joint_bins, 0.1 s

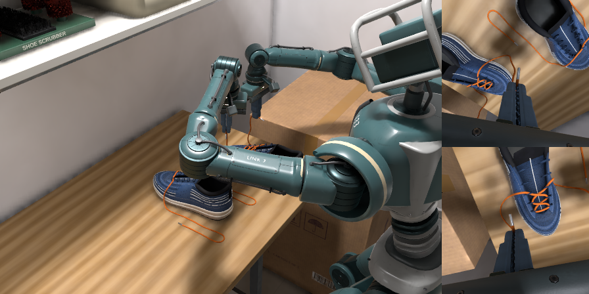R joints 91 14 -79 71 87 -102 52, 532 -51 181, 0 -2 -100, -8 100 -2, 2. L joints 97 37 -80 97 94 -96 12, 489 133 231, 13 -8 -99, 76 65 5, 2. Torso joints 371. Base. Camera -278 889 919, 59 -56 -57, -70 -71 -3

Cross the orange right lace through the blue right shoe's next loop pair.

128 127 122 135 131 134 159 0 120 135 131 132 129 139 118 0 126 128 128 128
